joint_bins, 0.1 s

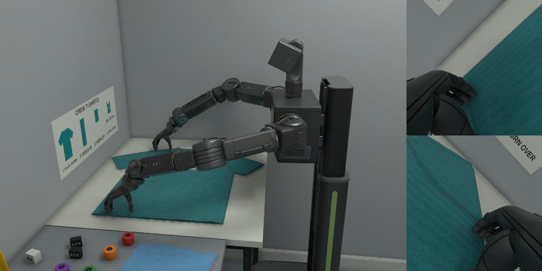R joints 95 45 -123 68 81 -31 38, 664 -345 20, 0 0 -100, 100 -4 0, 66, tips 13 0 105, 18 79 105, 3 78 105, -10 79 102, -24 80 90. L joints 89 36 -112 65 75 -37 40, 689 253 19, 0 0 -100, -100 4 0, 66, tips 13 0 105, 18 -79 105, 3 -78 105, -10 -79 102, -23 -80 90. Torso joints 635. Base. Camera 200 1500 775, 13 -93 -34, -99 -13 -3

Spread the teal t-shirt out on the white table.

128 128 128 128 128 128 128 209 128 128 128 128 128 128 128 128 128 128 128 128 128 128 128 127 127 128 127 128 129 128 209 128 128 128 128 128 128 128 128 128 128 128 128 128 128 128 128 128 128 128
